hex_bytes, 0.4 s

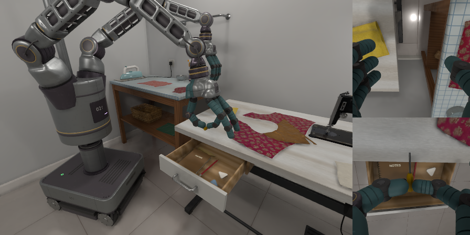R 138 338 660, 17 98 -12, 78 -21 -59, 5, tips 0 -20 208, 37 125 231, 0 14 210, -37 125 231. L 194 179 1159, 0 100 0, -74 0 68, 139, tips 0 86 232, 37 -82 235, 0 -82 235, -37 -82 235. Camera 514, -1 39 92, 100 2 0

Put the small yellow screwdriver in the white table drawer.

4DB8448E68167C1909FFD8008008008008008008008008008008008008047FD7FF8008008004ED800800800800800800800800800800800800
